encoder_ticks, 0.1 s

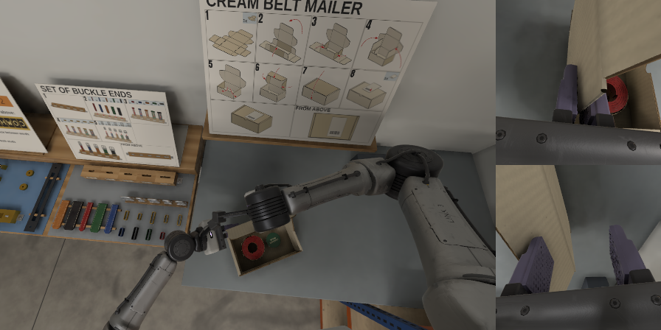R joints 55 27 -89 132 47 -98 -2, 314 -48 286, 16 4 -99, 96 21 17, 61. L joints -10 25 -35 110 72 -45 -70, 285 25 154, 16 -90 -42, -99 -16 -2, 7. Torso joints 583. Base. Head -8 69. Camera 215 -8 887, 36 -5 -93, -14 -99 0
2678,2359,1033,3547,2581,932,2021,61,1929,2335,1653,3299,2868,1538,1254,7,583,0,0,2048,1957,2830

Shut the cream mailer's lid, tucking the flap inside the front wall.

2666,2362,1013,3546,2575,943,2029,67,1931,2333,1656,3295,2867,1540,1264,0,585,0,0,2048,1957,2830
